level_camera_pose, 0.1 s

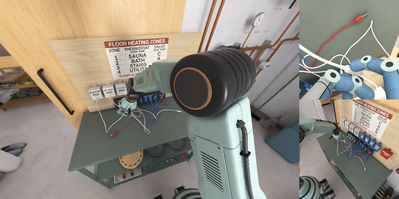R -162 499 438, -39 91 14, -86 -42 31, 19, tips 0 28 100, 11 4 133, -13 3 134. Base. Camera 685, 0 66 75, 100 0 0
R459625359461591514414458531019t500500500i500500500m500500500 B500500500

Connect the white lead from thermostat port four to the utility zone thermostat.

R457622367465591521422460548004i491499495m508499496
